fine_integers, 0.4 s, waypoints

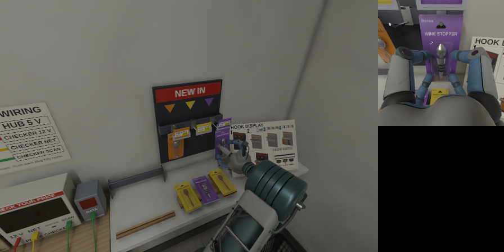R 666 0 229, 90 41 -14, 20 -69 -70, 67, tips 0 -43 157, 43 0 157, 0 43 157, -43 0 157. Base. Camera 31 164 728, 87 1 -50, 1 -100 0
66587,-31,22947,-19024,3447,-13879,6696,0,-4265,15659,4334,0,15711,0,4331,15703,-4300,0,15692,0,0,0

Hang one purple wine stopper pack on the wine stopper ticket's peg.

70564,2014,21947,-17823,3313,-14618,5222,0,-2324,15020,1269,0,14567,0,1365,14561,-1350,0,14638,24,-3,1
